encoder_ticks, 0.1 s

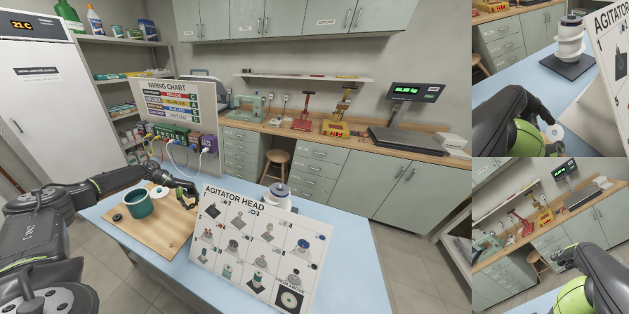R joints 65 104 -47 113 -57 36 -122, 442 -364 470, 40 83 -38, 89 -44 -4, 96, tips 15 -12 123, 21 106 124, 4 106 125, -13 107 122, -28 104 102. L joints 58 73 -73 71 137 -65 -43, 445 396 126, -28 -47 -84, -85 52 -1, 13, tips 15 -26 125, 16 -65 125, 7 -43 67, -10 -41 60, -21 -40 54. Torso joints 459. Base. Camera 103 37 650, 77 35 -53, 41 -91 0
2790,3234,1515,3337,1395,2459,660,96,15,-12,123,21,106,124,4,106,125,-13,107,122,-28,104,102,2708,2880,1215,2854,3609,1310,1562,13,15,-26,125,16,-65,125,7,-43,67,-10,-41,60,-21,-40,54,459,0,0,2048

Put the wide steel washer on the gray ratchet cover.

2790,3234,1515,3336,1396,2460,660,96,15,-12,123,21,106,124,4,106,125,-13,107,122,-28,104,102,2794,2820,1192,2826,3562,1333,1666,0,15,-30,124,16,-61,124,7,-43,67,-10,-42,60,-21,-40,54,458,0,0,2048
